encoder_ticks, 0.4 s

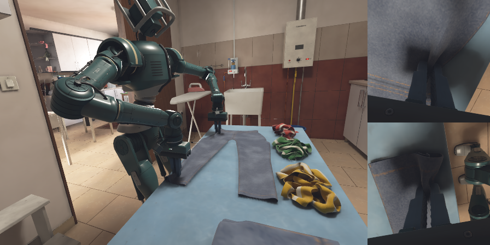R joints 43 66 -84 123 -127 70 -27, 289 -261 815, -1 1 -100, -100 0 1, 7. L joints 67 59 -107 117 60 -64 -23, 327 251 815, 0 1 -100, -100 0 0, 7. Torso joints 464. Base. Camera 588 -808 1172, -41 88 -25, 91 40 -8
2540,2798,1088,3449,605,2845,1737,7,2806,2723,828,3379,2728,1316,1781,7,464,0,0,2048

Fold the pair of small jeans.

2546,2800,1093,3452,613,2853,1734,5,2811,2724,831,3380,2735,1309,1778,4,463,0,0,2048
